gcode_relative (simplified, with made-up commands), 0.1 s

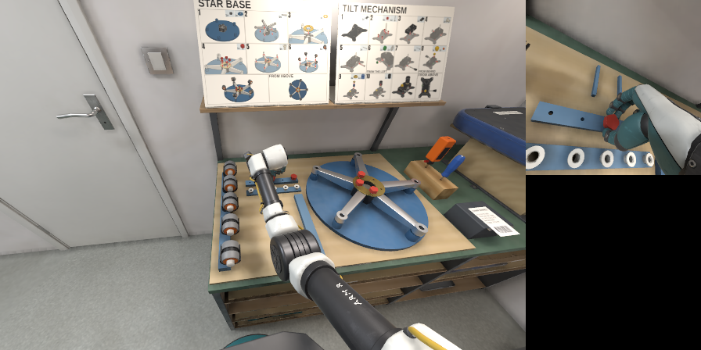R 714 -207 44, 0 1 -100, 92 -39 0, 22, tips 15 29 124, 24 66 125, 6 66 125, -10 40 66, -22 39 59. Base. Head -13 35. Camera 140 -22 607, 72 -18 -67, -22 -98 3

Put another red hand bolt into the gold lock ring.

G91 G1 X0.1 Y0.1 Z0.9 A0.0 B0.0 C0.0 S4.4
M100 (thumb) 0.7 7.1 -3.9
M100 (index) -0.4 -3.9 -2.2
M100 (middle) -0.4 -3.8 -2.2
M100 (little) 0.0 0.0 -1.0
